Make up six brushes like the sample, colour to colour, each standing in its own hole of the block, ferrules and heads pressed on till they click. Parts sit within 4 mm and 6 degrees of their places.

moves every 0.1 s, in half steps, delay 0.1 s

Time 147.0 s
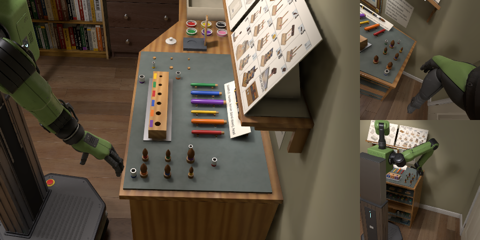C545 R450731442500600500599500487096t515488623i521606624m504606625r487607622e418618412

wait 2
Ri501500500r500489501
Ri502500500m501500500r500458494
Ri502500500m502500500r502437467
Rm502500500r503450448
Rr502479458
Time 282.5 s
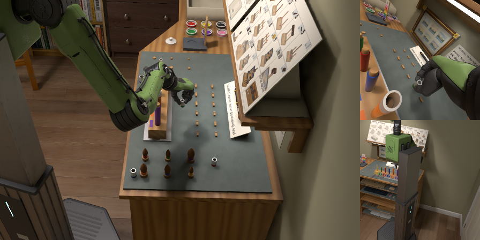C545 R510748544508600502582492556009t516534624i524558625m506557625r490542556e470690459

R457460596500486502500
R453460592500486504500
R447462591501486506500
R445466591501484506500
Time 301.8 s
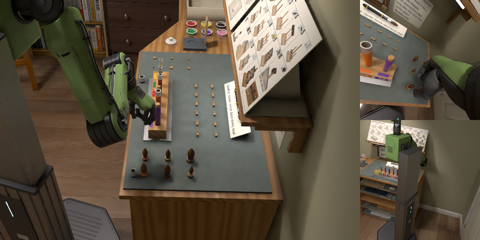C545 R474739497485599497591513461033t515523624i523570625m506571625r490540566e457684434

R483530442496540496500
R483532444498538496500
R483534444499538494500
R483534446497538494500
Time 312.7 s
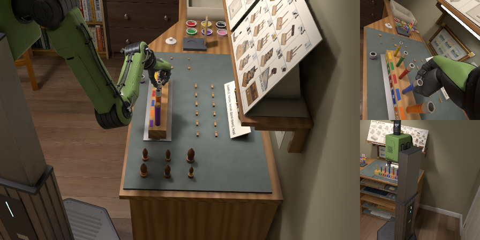C545 R488740554504600498572499570016t516531624i524563625m505561625r490543556e459697464

R482448524502494498500t500496500i500504500m500505500r500499503
R465452553502486500500t500491500i500509500m501510500r500499505
R451476578502478502500i500507500m501509500r500499505
R445510591502474504500r500499505
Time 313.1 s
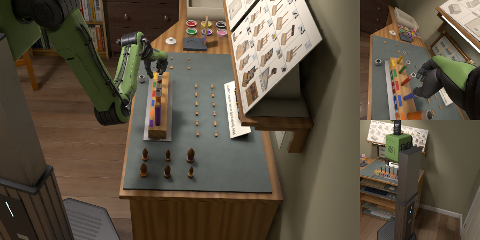C545 R482732563504600499565498576033t516523624i524571625m506571625r490542560e455700473

R447536593501474506500r500499505
R454554588501476506500r500499504
R462564583502478504500
R468572581502480502500t499500500
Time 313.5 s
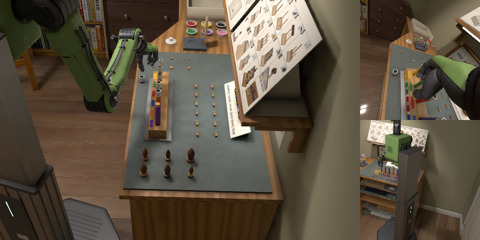C545 R473742582501600500550500586037t516521624i524572625m506573625r490541566e443703490

R470578580500482502500
R475582578500484500500
R479582572500484500500
R485572555500488498500
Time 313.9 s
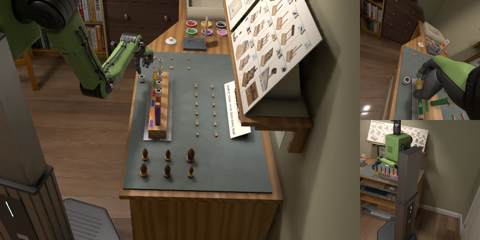C545 R468756597500600500540500592037t515521624i524572625m506573625r490541566e440702502

R492560537500492498500
R496540518
R499522508
R500510502502500500500
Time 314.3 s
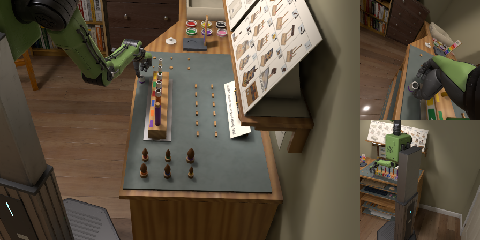C545 R466768604500600500535500594037t515521624i524572625m506573625r490541566e439698514

hold
hold
hold
R502516498
R502530498
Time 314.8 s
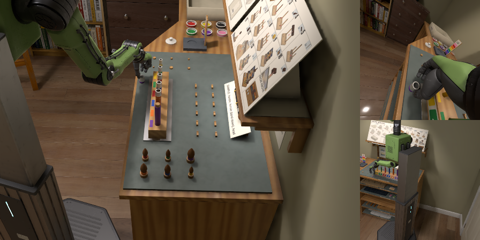C545 R466768605500600500535500594037t515521624i524572625m506573625r490541566e440697515

R500530498t501505500i499498500m500498500
R500520500t500502500i500498500
R500512500t500504500i500498500
Rt500499500i500501500
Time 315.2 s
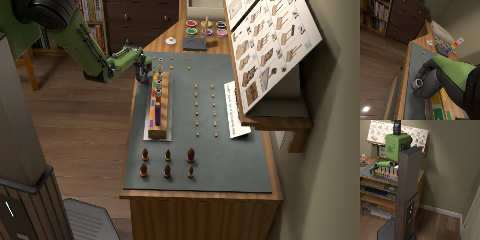C545 R466774604500600500535500594032t515524624i524571625m506571625r490541566e440697516

Rt500499500i500499500
Rt500503500i500496500m501496500
Rt500511500i500489500m501488500
Rt500504500i500496500m500497500
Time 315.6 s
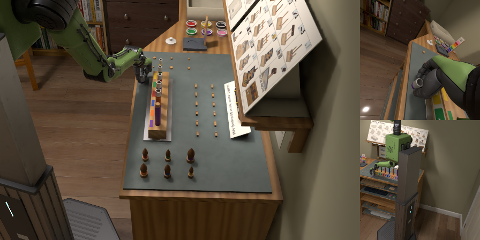C545 R466774604500600500535500594023t515528624i524566625m507566625r490541566e440696517

Rt500505499i500498499m500498499r500500499
Rt501509497i499497499m499497498r500500497
Rt501513497i499494499m500494498
Rt501508498i499495499m500495499r500500497
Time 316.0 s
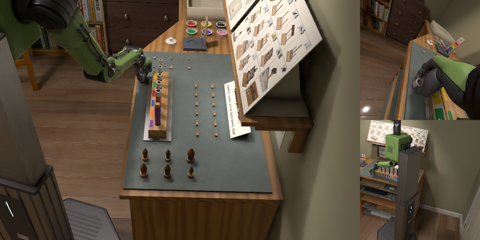C545 R466774604500600500535500594017t515532624i524564625m506564625r490541563e440696517

Rt500508498i499494499r500500497
Ri499494498m500495498
Rt501509497r500501497
hold
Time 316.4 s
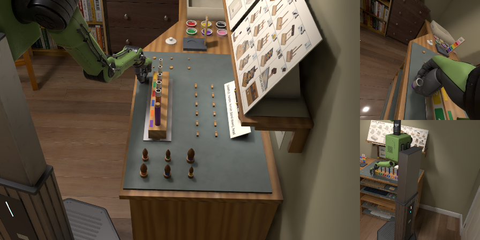C545 R466774604500600500535500594017t515531624i523563625m506563625r490541560e440696517

R500494500t501510497r500501497
R502474498500502500500t501511497
R505448492r500501498
R512426479500504498500
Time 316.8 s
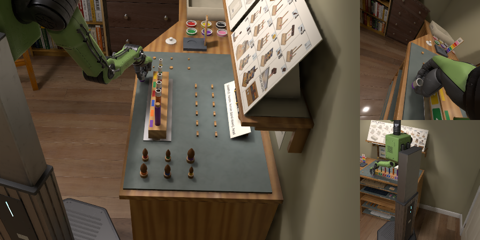C545 R467769604500600500536500593017t515532624i524563625m506563625r490542557e440698514

R519412466500508498500
R524408456498510498500
R529408452498510496500
R531412453498510496500
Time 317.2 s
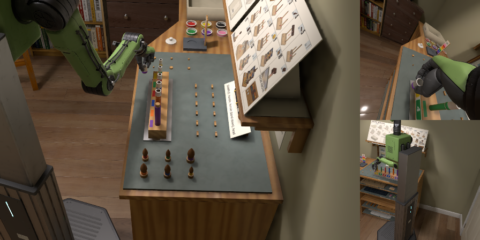C545 R472750595502600500541499591017t515532624i524563625m506563625r490543556e442701502

R533414451499512494500
R535416449499512494500
R537416445499514492500
R539420443499516492500
